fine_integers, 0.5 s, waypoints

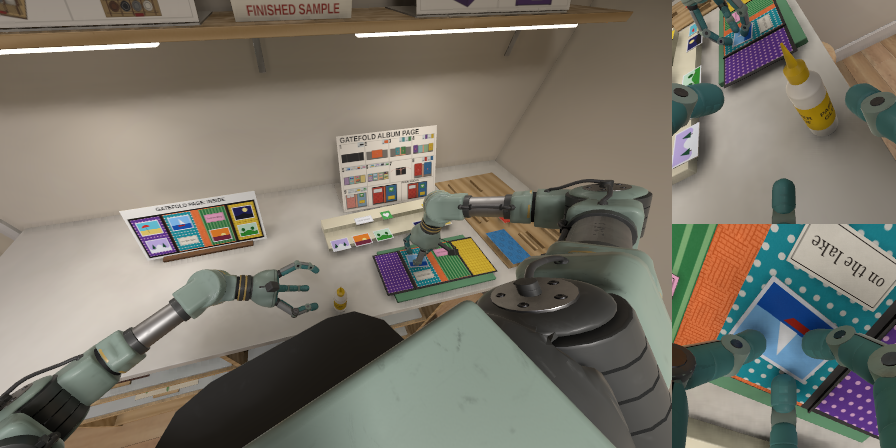R 335 -487 30, 0 0 -100, 27 96 0, 28, tips 0 -22 146, 19 11 146, -20 11 146. L 359 -105 120, -28 -88 -38, -96 28 6, 86, tips 0 51 146, 44 -25 147, -45 -26 147. Base. Head -29 49. Camera 92 -38 685, 58 -31 -75, -48 -88 0
33531,-48651,3019,-4229,-31096,1,2817,0,-2171,14609,1886,1090,14609,-1983,1117,14638,35874,-10499,11978,12626,-16067,7709,8583,0,5095,14629,4370,-2490,14666,-4451,-2589,14657,0,0,0,-4980,8503

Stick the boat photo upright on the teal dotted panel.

33609,-48741,5002,-4225,-31095,2,3095,0,-2364,14707,2094,1214,14707,-2004,1177,14645,35972,-10644,11925,12634,-16068,7692,8611,0,5107,14627,4398,-2516,14668,-4468,-2602,14637,-2,15,2,-4978,8502
